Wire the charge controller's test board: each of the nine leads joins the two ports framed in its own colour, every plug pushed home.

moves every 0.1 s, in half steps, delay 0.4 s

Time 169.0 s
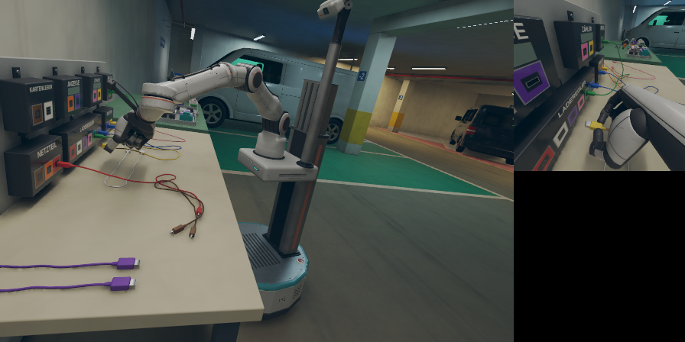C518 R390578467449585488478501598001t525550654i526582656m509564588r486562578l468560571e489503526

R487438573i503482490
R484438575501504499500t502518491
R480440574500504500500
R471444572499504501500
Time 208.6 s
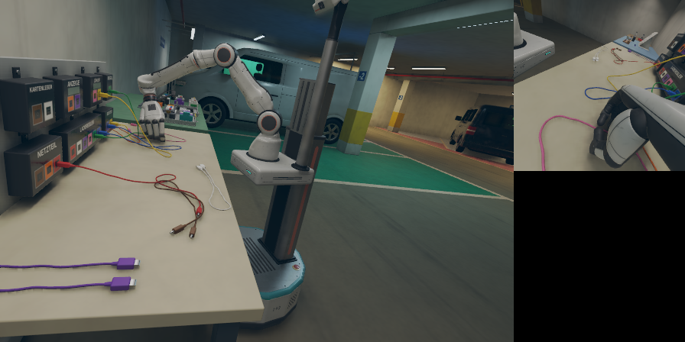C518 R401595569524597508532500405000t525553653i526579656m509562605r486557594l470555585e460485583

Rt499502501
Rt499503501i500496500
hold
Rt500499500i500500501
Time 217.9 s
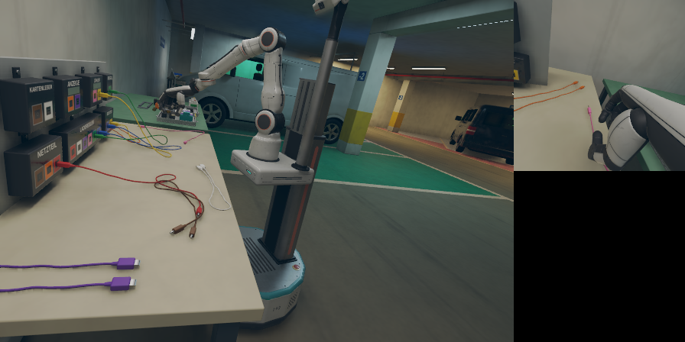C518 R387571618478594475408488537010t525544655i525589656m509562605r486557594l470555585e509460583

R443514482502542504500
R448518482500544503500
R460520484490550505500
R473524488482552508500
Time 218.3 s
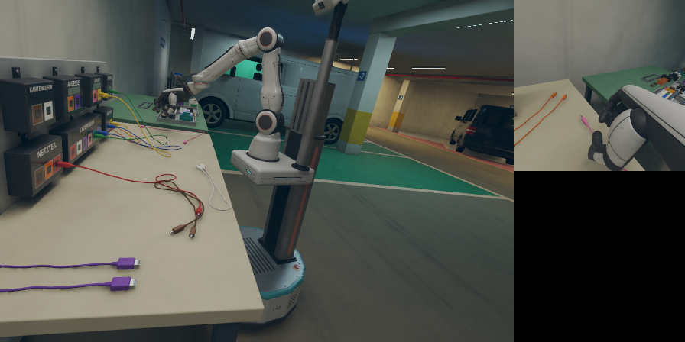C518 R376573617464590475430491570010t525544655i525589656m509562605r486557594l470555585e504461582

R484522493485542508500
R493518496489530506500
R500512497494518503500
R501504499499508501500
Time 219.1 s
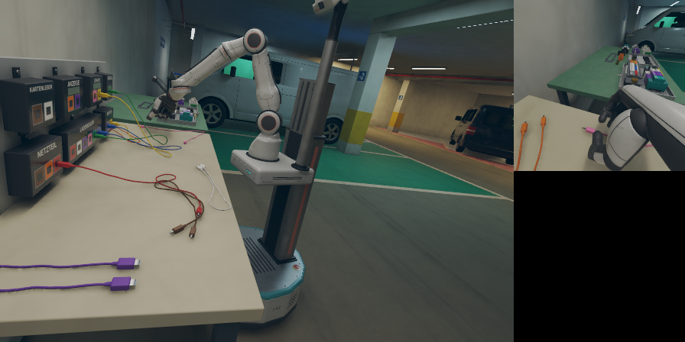C518 R365581615449585487475500597010t525544655i525589656m509562605r486557594l470555585e491465580

hold
R483524506500498500500
R466548512500496500500
R469552512
R480536506
R493528502499500501500
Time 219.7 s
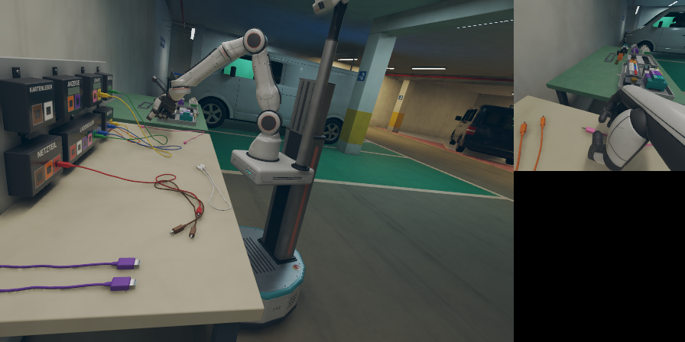C518 R365581615449585487476500597010t525544655i525589656m509562605r486557594l470555585e490465580

R500524500
R503520500
R501516499
R501508499
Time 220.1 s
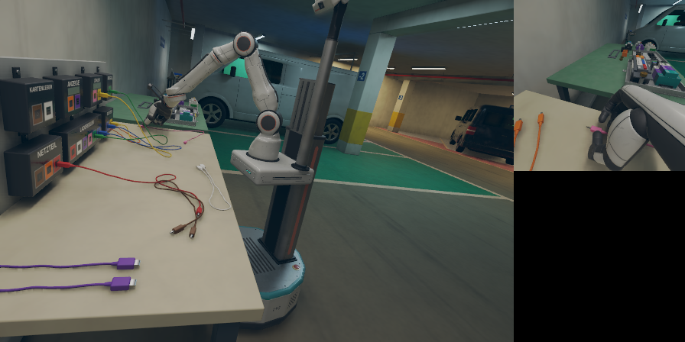C518 R359592617449585486474500596010t525544655i525589656m509562605r486557594l470555585e479470582

Rt499503501i500498501
Rt499505501i500496501
hold
Ri500496500
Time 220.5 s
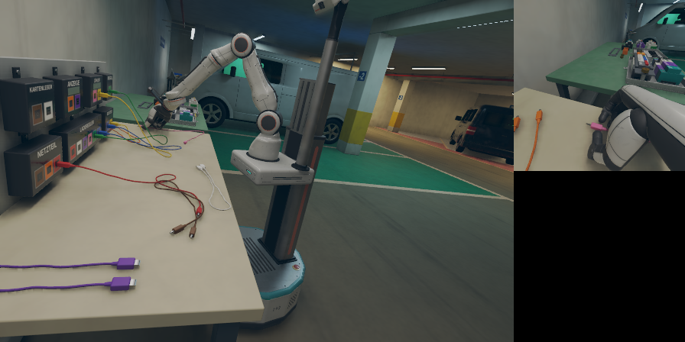C518 R359595617449585486474500597009t525544654i525589656m509562605r486557594l470555585e478471583

Rt498502500i500496500
Ri500496500
Rt498503500i500496500
Ri500496501
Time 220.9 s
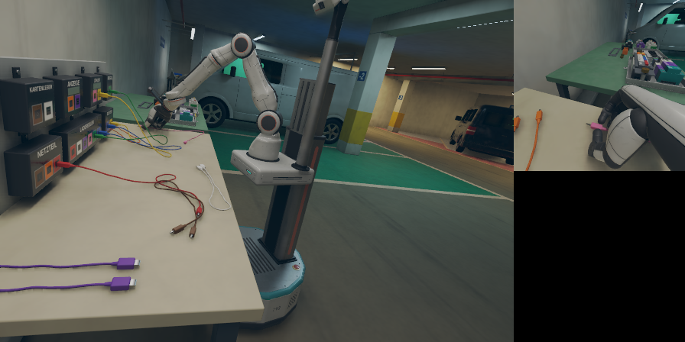C518 R359595617449585486474500597003t526549654i526585656m509561605r486557594l470555585e478471583

Rt499499500i500501500
Rt499505497i501495497m500500498r500500497l500500498
Rt500513494i502488493m500499495r500500496l501500496
Rt501517492i503484491r500500496l501501496
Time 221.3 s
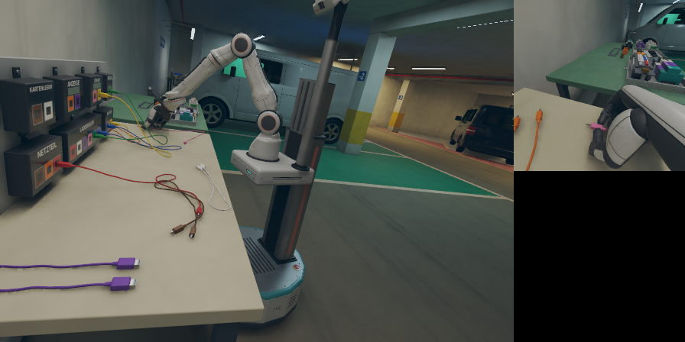C518 R359595617449585486474500597000t526550654i526581656m509561605r486557594l470555585e478471583

Ri503485492m500500495r500500496l501501496
Rt501517493i503484492m500500495r500500496l501501496
Rr500500496
Rm500500496r500501496l500501497
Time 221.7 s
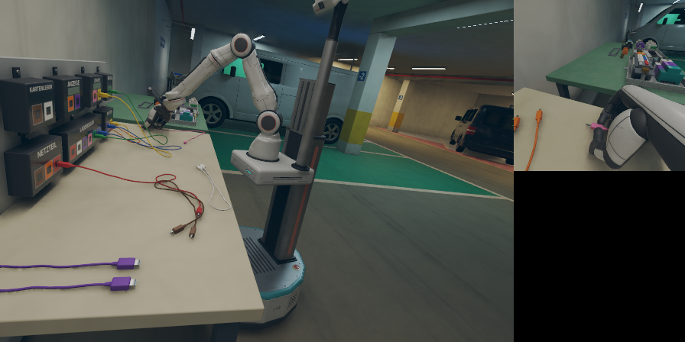C518 R359595617449585486474500597000t526551653i526580655m509561602r486557591l470555582e478471583

Rt501517492m500500496r500501496l500501497
hold
R503494500m500501496r499501496l500501497
R503482500
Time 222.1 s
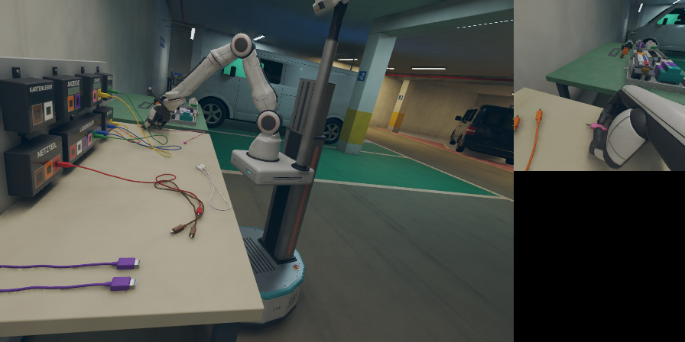C518 R359595617449585486474500597000t526552653i526580655m509561596r486557586l470557577e478471583

R501466501t501515493i503485492m500501497r499501497l500501498
R501456496t501511495i502489494m500501497r500502498l500501498
R505444472504502504500t500506497i501493496m500502497r500502498l500501498
R508436445507506507500r500502499
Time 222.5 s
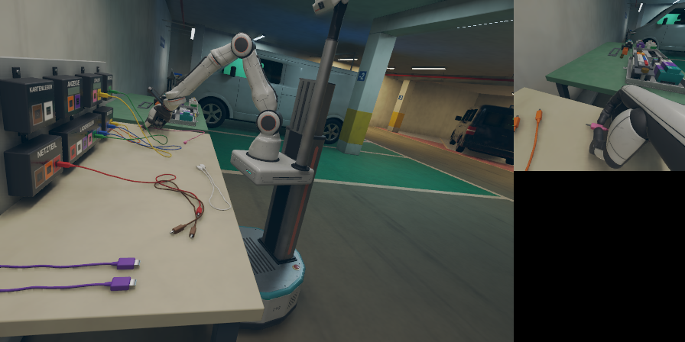C518 R359594617449585486474500597000t525552654i526580656m509562591r486558581l469558574e479471583

R509442423507506507500t501508496i502491495m500501500r499502499
R509458409504502504500t501511496i502490495
R508468404503500503500t501512495i502488494l500500501
R508472404503498503500t502514493i503486492
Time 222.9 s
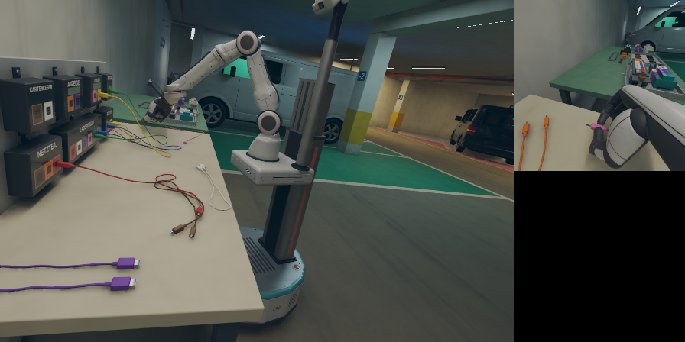C518 R359584613447584488475498597000t525552654i526580656m509564588r486560579l469559572e484468581

R508476404503498503500t502516492i503484491
R510480402503498503500t502517492
R510482399502498504500t502518491i504482490l501500500
R510482399500500503500
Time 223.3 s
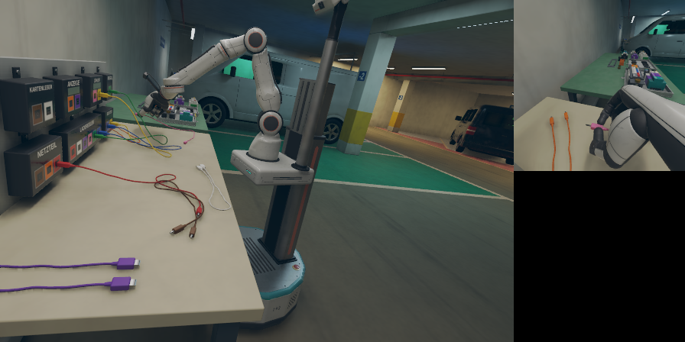C518 R361574591444582493477493597000t525552654i526580656m509564588r485561579l468560572e491464572

R510482402500502503500
R508484406500502503500
R508488425499504501500
R505492445499506501500
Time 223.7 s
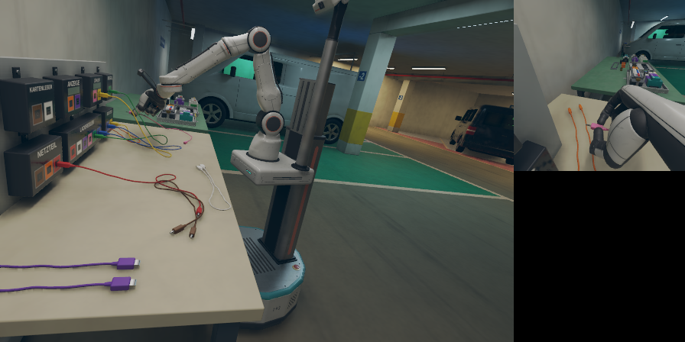C518 R363570573442581495478490597000t525552654i526580656m509564588r485561579l468560572e492464568

R503496473
R501500493
hold
Rt501515493i503485492
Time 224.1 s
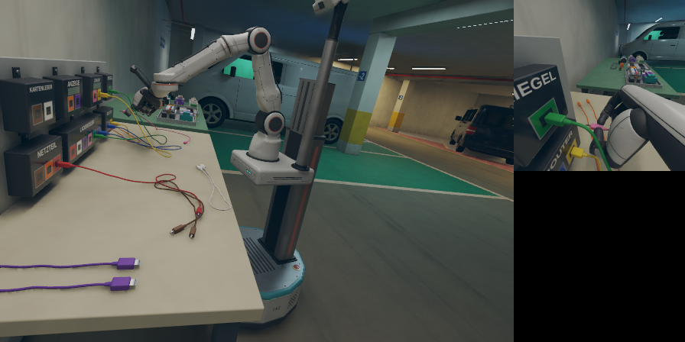C518 R364567554440580498482489598000t525552654i526580656m509564588r485561579l468560572e491466560

Rt500511496i502489495m500501499r500501499l500500499
Rt500508497i501491496
Rt501509497i502491496l501500500
R500498503m500499501
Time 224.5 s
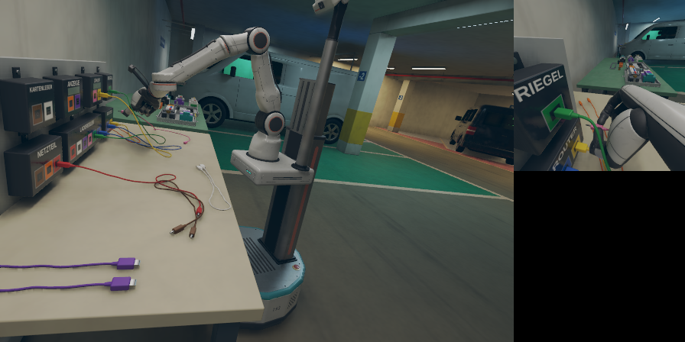C518 R364567553440580498482489598000t525552654i526580656m509564588r485561579l468560572e491466560

hold
hold
hold
Rt501509496r500499501 B500502500
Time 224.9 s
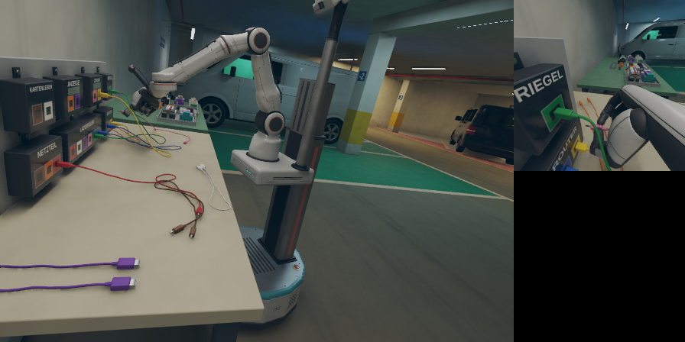C518 R364567553440580498482489598000t525552654i526580657m509565588r485562578l468560571e491466560

B502510500
B506522500
B509534500
B511543500
B513550500
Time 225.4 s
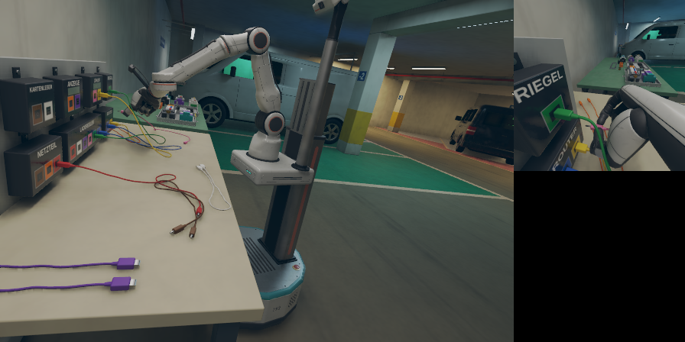C518 R364567553440580498482489598000t525552654i526580657m509564588r486562579l469560571e491466559

B515556500
B515560501
Rt501510496i501490495 B516562501
Rt501511495i502487494 B516561500
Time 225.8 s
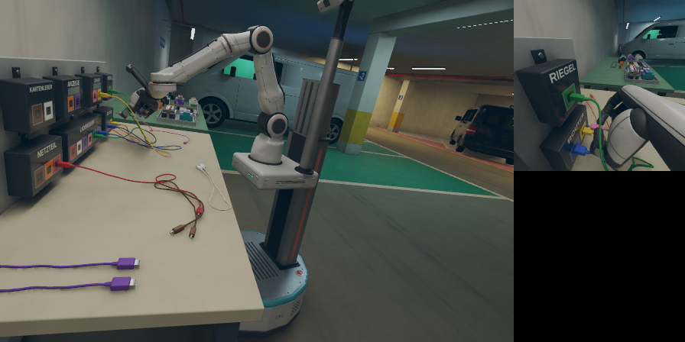C518 R368567536440580497482490598000t525552654i526580657m509564588r486561579l469560572e496466540

Ri502488494r500501499 B515558500
Rt501509496i502490495 B514554500
B512546500
B510538500
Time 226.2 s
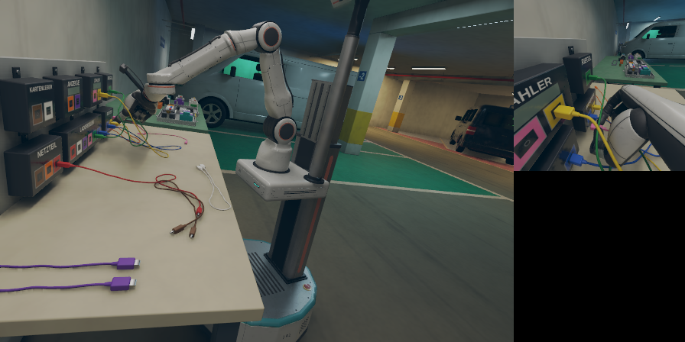C518 R375567509440580497482490598000t524552655i526580657m509564588r486561579l469560572e502466513

B507528500
B505518500
hold
hold
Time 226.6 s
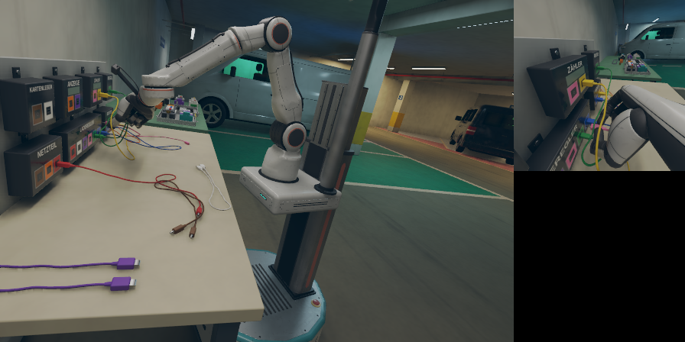C518 R380567486440580498482489598000t524552655i526580657m509564588r486562579l469560572e508466492

hold
hold
hold
hold
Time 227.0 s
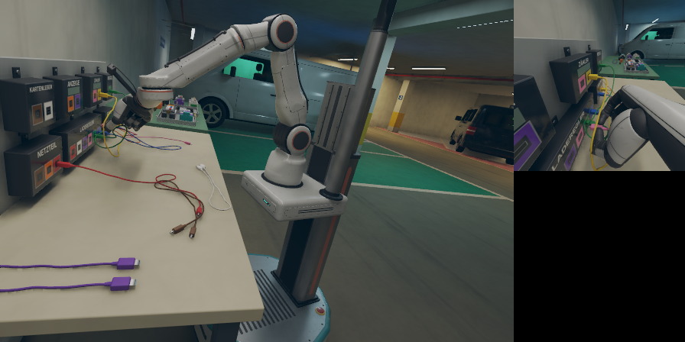C518 R382567480440580498482489598000t524552655i526580657m509564588r486562579l469560572e509466487

hold
hold
hold
hold
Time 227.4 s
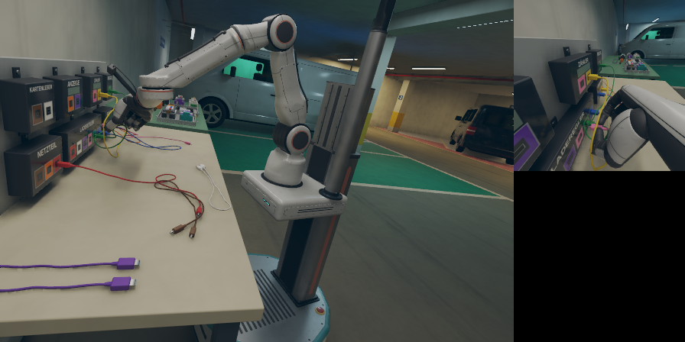C518 R382567480440580498482489598000t524552655i526580657m509564588r486562579l469560572e509466487

hold
R511524500503500494500
R517550497505500491500
R507554493504500493500
R493542493503502494500
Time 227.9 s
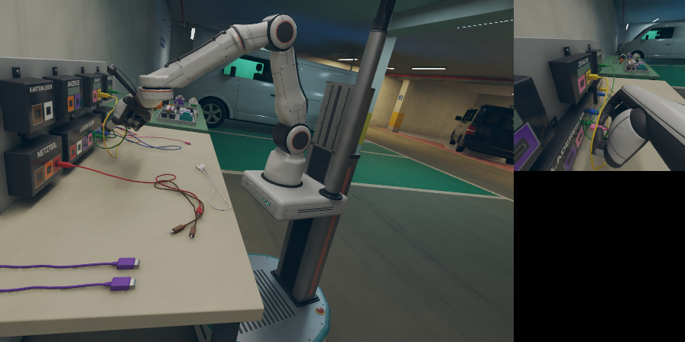C518 R382567480440580498482489598000t524552655i526580657m509564588r486562579l469560572e509466487

R490524496t501510495i502489494
R497512497501500499500t501509496i502490495
hold
R501498501
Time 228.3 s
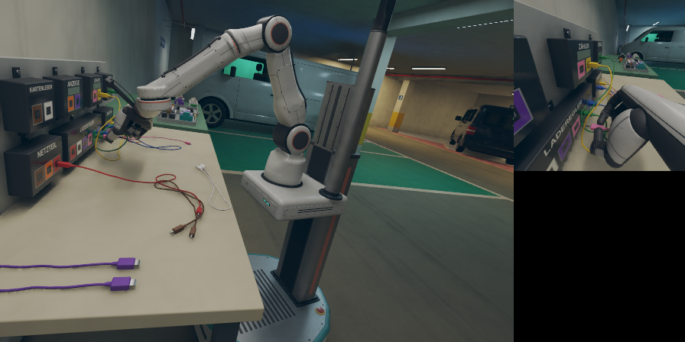C518 R383577479444583500481487597000t524552655i526580657m509564588r486562579l469560572e505468485

hold
hold
hold
R496498502499506501500
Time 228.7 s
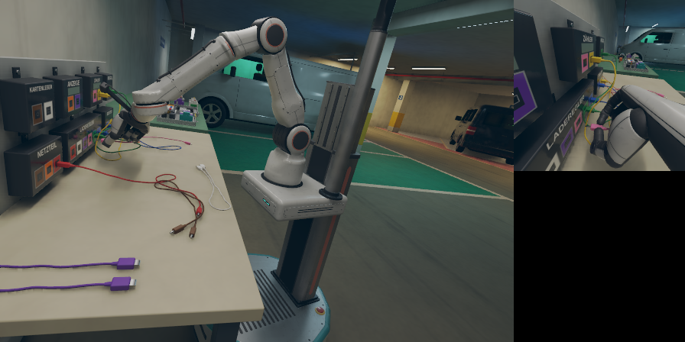C518 R382579479445584501482487597000t524552655i526580657m509564588r486562579l469560572e501470483

R489500500499510504500
R486502500499512504500
R487502502499510504500
R489500500500506503500
R490498499
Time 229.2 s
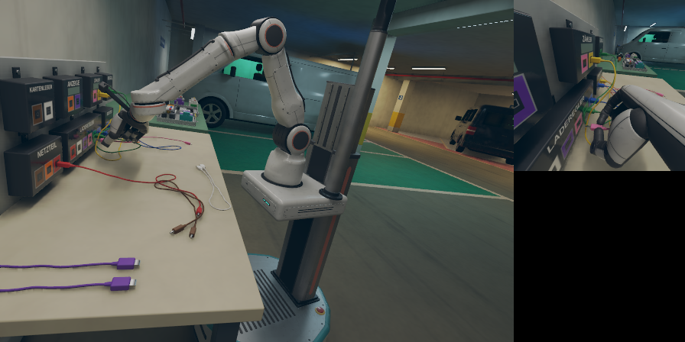C518 R381579479444583502485487598000t524552655i526580657m509564588r486562579l469560572e501471483

R490498499
R492498500
R493498499
R493498499
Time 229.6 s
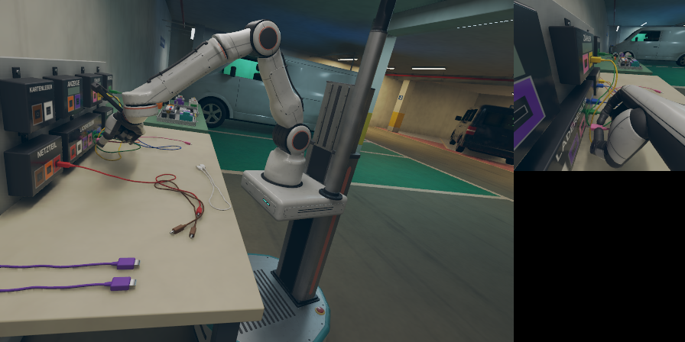C518 R378580479443582506491487599000t524552655i526580657m509564588r486562579l469560572e497473481

R494498500
Rt502510495i502489494
Rt502512495i502487493
R500498500t502514494i502486492
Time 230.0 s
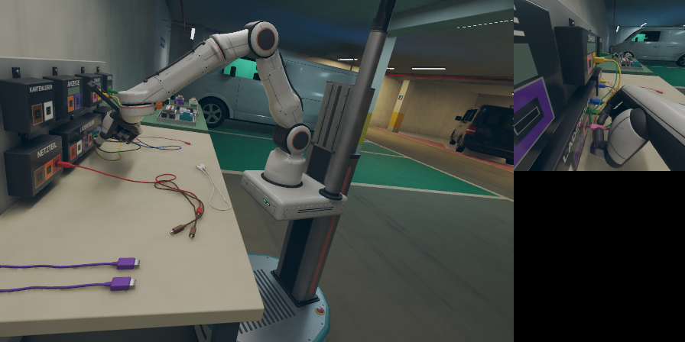C518 R376580478443582506491487599000t524552654i526580657m509564588r486562579l469560572e495474480

Rt503516493i503484491
Rt503518491i503482489
Rt503515493i503484491
Ri497485492
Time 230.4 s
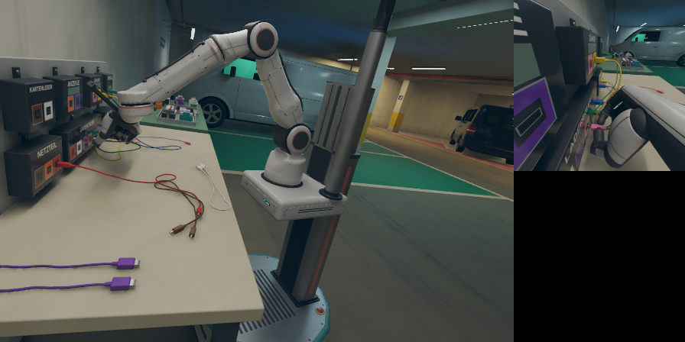C518 R375580478443582506491487599000t524552654i526580657m509564588r486562579l469560572e495475480

Rt503515492
hold
Rt504512494i501487493
Rt503511495i501489494
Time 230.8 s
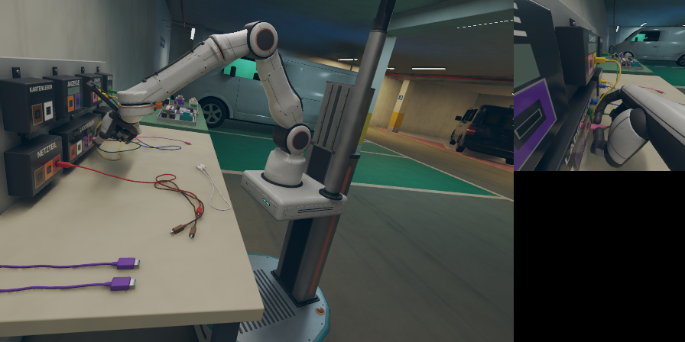C518 R375580478443582506491487599000t523553655i535578657m509564588r486562579l469560572e495475480

Rt504512494i502487493
Rt504517492i503484491m500500501r500499501l501500501
R500500500t505525486i505476485
R499500499t505526485i505475483
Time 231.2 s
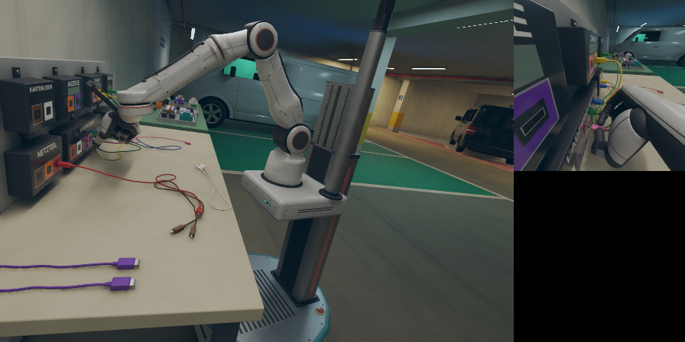C518 R375580478443582505491487599000t522552655i526579658m509564588r486562579l469560572e495475480

R494500497500502500500t505522488i503479486m500500499r499501499l500500499
R493500496t505524487i504477485
R490500493500502500500t506527485i505474483
R487500493500502500500t507530482i506471480l501500500
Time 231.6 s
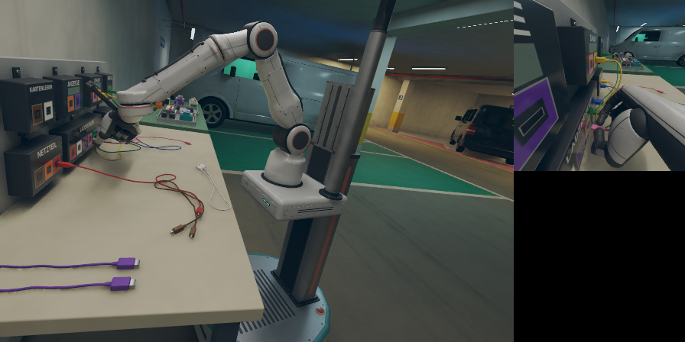C518 R375580478443582506491487599000t522553655i527579658m509564589r486561580l469560572e495475480

R484502493500502500500t508532480i507469477l501500501
R486504492500504500500
R486502492m500500501
R486504492500502500500
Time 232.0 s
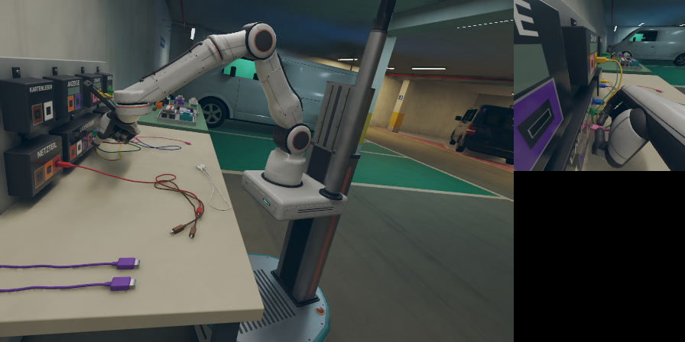C518 R374580478443582507493487599000t521553654i526580658m509564588r485562579l468560571e494476479

hold
R491504495
hold
hold
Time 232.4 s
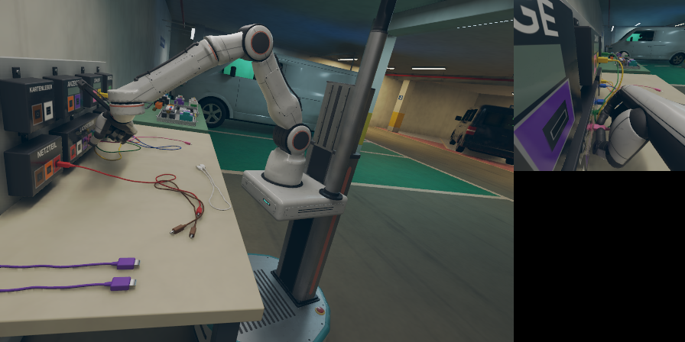C518 R372580477443582509497487599000t520554654i526580658m509564589r485562579l468560572e491478478

R499502499
R503500500t509531482i507468477r500499500
R504500501t508523488i505477484m500499503r500499502l501499502
Rt505506496i501494493m500499508r500497508l501497507
Rt504493500i499506498m500496512r500498509l502496509
Rt504491501i499508499m500499508r500498506l501498509
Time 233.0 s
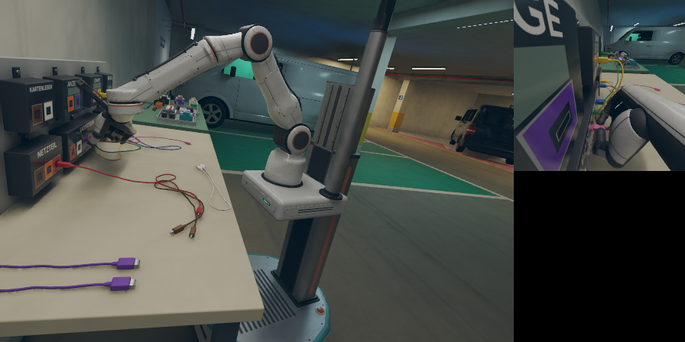C518 R372580477443582508497487599000t520554654i526580658m509564589r485562579l468560572e491478478

Rt504490502i499509500r500500503
R501496501t501495501i499505500m500500503r500500503l500500503
Rt500499500i500501500m500500503r500500503l501500502
R501496501t499501500m500500503r500500503
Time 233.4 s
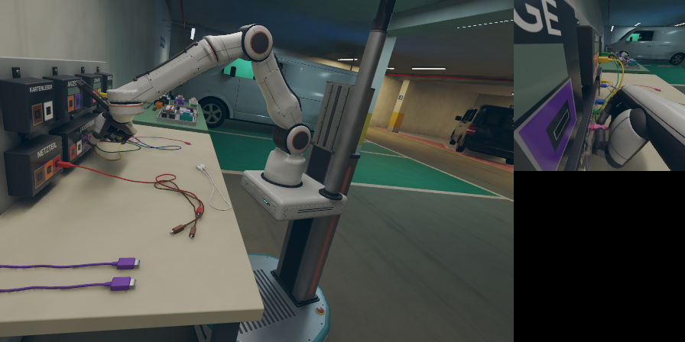C518 R372580477443582508496487599000t523551653i526583656m509561599r485559588l469556580e491478478

R501490499i500498500m499501503r500499502
R504480496i500499500
R508470494r500499501
R514468497r500499501
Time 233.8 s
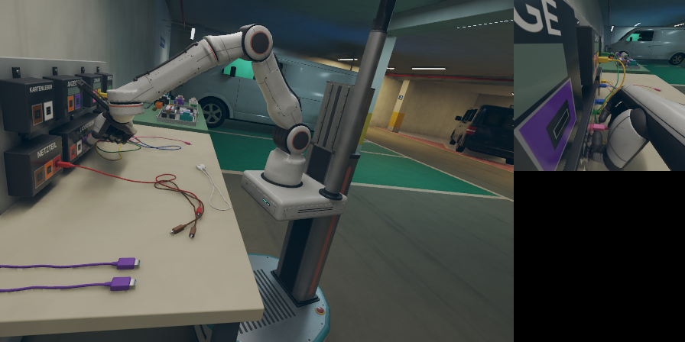C518 R372580477443582509496487599010t525544655i525589656m509561603r486559591l470556584e491478478

R526468502
R536470509500498500500t500499500i500501500
R547470517503486497500
R556472528503474494500
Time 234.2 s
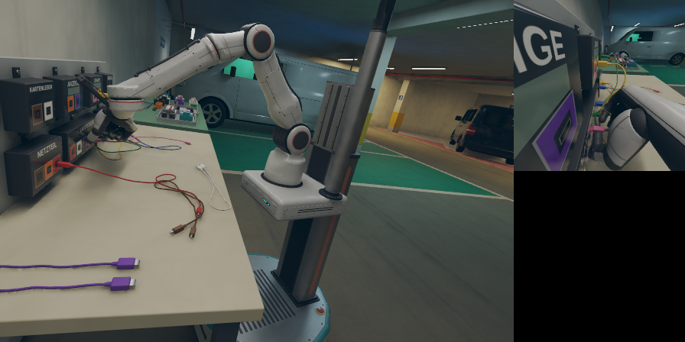C518 R373576476443582509496487599009t524545655i525589656m509561605r486558593l470556585e493476478

R558470538501470496500
R555470544501468496500
R552472549501468496500
R553474555500470497500i499499500
